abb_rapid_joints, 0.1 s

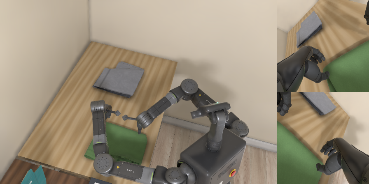R joints 112 -3 -98 90 80 -105 138, 465 64 66, -6 6 -100, 68 -73 -9, 38, tips 15 20 124, 21 74 126, 4 73 125, -13 74 121, -28 76 109. L joints 87 35 -62 72 85 -76 -24, 636 179 67, -5 8 -100, -56 82 9, 38, tips 15 -20 124, 21 -73 125, 4 -73 125, -13 -74 122, -28 -76 109. Torso joints 166. Base. Camera -199 788 1424, 48 -49 -73, -64 -76 9
T_ROB_R: MoveAbsJ [111.8,-3.4,-98.2,90.5,79.8,-105.3,138.0], vmax, fine, tool0;
T_ROB_R: g_MoveTo 38.4;
T_ROB_R: Set_thumb [15.2,20.1,124.1];
T_ROB_R: Set_index [20.7,73.8,125.7];
T_ROB_R: Set_middle [3.8,73.3,125.4];
T_ROB_R: Set_ring [-12.9,73.8,121.4];
T_ROB_R: Set_little [-27.5,76.2,109.0];
T_ROB_L: MoveAbsJ [87.4,34.9,-62.1,72.0,85.1,-75.8,-23.9], vmax, fine, tool0;
T_ROB_L: g_MoveTo 38.0;
T_ROB_L: Set_thumb [14.7,-20.2,124.3];
T_ROB_L: Set_index [21.0,-73.1,125.5];
T_ROB_L: Set_middle [4.1,-73.4,125.3];
T_ROB_L: Set_ring [-12.8,-74.4,121.6];
T_ROB_L: Set_little [-27.7,-76.2,109.2];
Set_torso [166.2];
Set_base [0.0,0.0,0.0];

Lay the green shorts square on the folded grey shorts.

T_ROB_R: MoveAbsJ [110.6,-3.5,-98.8,90.4,79.0,-104.7,139.0], vmax, fine, tool0;
T_ROB_R: Set_thumb [15.3,20.0,124.9];
T_ROB_R: Set_middle [3.9,73.3,125.4];
T_ROB_R: Set_ring [-12.9,73.5,121.4];
T_ROB_R: Set_little [-27.6,76.4,109.0];
T_ROB_L: MoveAbsJ [86.3,35.0,-62.2,72.2,84.7,-74.8,-24.0], vmax, fine, tool0;
T_ROB_L: g_MoveTo 38.2;
T_ROB_L: Set_thumb [14.8,-19.9,124.3];
T_ROB_L: Set_index [20.9,-73.3,125.5];
T_ROB_L: Set_middle [4.1,-73.4,125.4];
T_ROB_L: Set_ring [-12.8,-74.3,121.6];
T_ROB_L: Set_little [-27.6,-75.7,109.2];
